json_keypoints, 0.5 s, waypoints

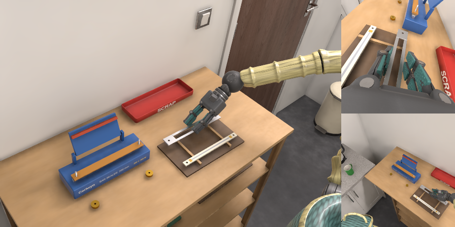R 656 -274 66, 25 76 -61, 95 -30 1, 37. Base. Camera 249 663 1054, 35 -64 -68, -83 -55 9
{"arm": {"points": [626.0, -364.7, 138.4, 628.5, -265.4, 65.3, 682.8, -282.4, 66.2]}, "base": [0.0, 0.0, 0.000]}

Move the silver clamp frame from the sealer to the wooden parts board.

{"arm": {"points": [625.7, -364.6, 136.4, 633.5, -267.2, 63.1, 677.1, -280.9, 63.8]}, "base": [0.1, 0.0, 0.000]}
